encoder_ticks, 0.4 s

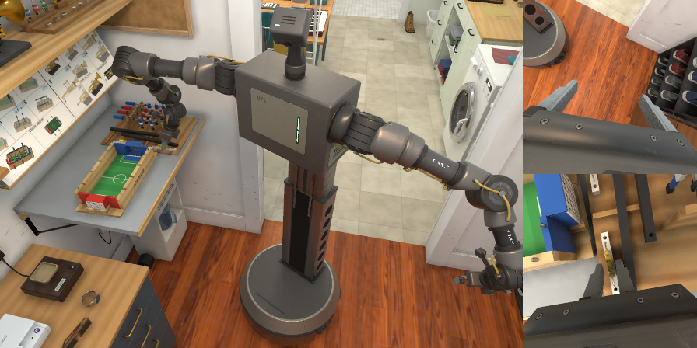R joints 103 60 137 122 43 -44 -22, 156 -636 990, 20 -37 -91, -88 -48 0, 22. L joints -56 66 14 60 -69 -1 -100, -67 710 902, -41 -17 -90, -54 84 9, 110. Torso joints 940. Base. Camera 893 562 2074, -55 -46 -70, -63 78 -2
3220,2731,3608,3434,2540,1544,1801,22,1411,2796,2208,2725,1261,2040,916,110,940,0,0,2048

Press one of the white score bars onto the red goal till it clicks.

3195,2739,3655,3400,2495,1550,1836,23,1410,2797,2209,2725,1260,2040,916,110,940,0,0,2048
